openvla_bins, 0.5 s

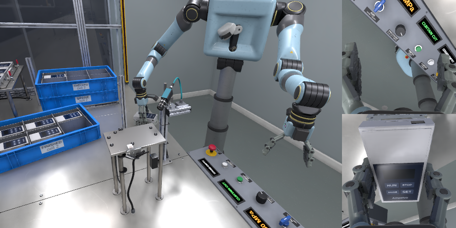R -162 21 1263, 11 89 45, 21 -46 86, 68. L 379 148 656, -5 88 47, -95 -19 25, 104. Camera 1486, 5 -88 -47

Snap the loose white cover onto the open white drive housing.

128 137 133 128 128 128 144 128 128 128 128 128 128 255
